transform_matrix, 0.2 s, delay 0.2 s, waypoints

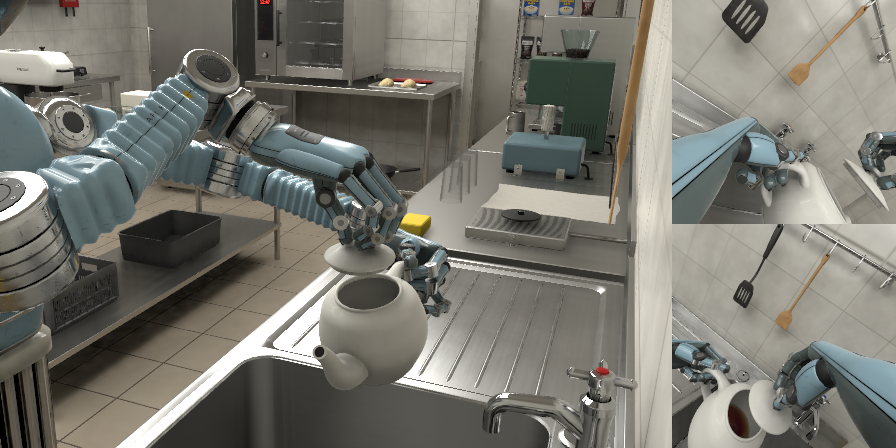R 562 129 1196, 9 11 -99, 98 16 11, 12, tips 16 74 126, 25 102 128, 7 102 128, -11 96 122, -28 98 106. L 593 249 1092, -13 -99 -10, -99 12 5, 0, tips 47 -91 119, 18 -62 103, 5 -59 94, -9 -60 61, -27 -109 107. Camera 831 -617 1456, -35 89 -30, 93 38 2
right matrix: -0.170 0.981 0.094 0.562 0.981 0.160 0.111 0.129 0.094 0.111 -0.989 1.196; gripper: 0.012; thumb: 0.016 0.074 0.126; index: 0.025 0.102 0.128; middle: 0.007 0.102 0.128; ring: -0.011 0.096 0.122; little: -0.028 0.098 0.106
left matrix: 0.035 -0.991 -0.128 0.593 -0.102 0.123 -0.987 0.249 0.994 0.047 -0.097 1.092; gripper: 0.000; thumb: 0.047 -0.091 0.119; index: 0.018 -0.062 0.103; middle: 0.005 -0.059 0.094; ring: -0.009 -0.060 0.061; little: -0.027 -0.109 0.107

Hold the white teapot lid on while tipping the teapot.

right matrix: -0.170 0.981 0.093 0.562 0.981 0.159 0.111 0.039 0.094 0.110 -0.989 1.210; gripper: 0.000; thumb: 0.016 0.081 0.124; index: 0.024 0.098 0.127; middle: 0.007 0.098 0.126; ring: -0.011 0.096 0.123; little: -0.028 0.099 0.106
left matrix: -0.003 -0.959 -0.282 0.609 -0.321 0.268 -0.908 0.232 0.947 0.088 -0.309 1.104; thumb: 0.044 -0.090 0.120; index: 0.017 -0.058 0.096; middle: 0.004 -0.057 0.089; ring: -0.009 -0.060 0.068; little: -0.027 -0.110 0.107
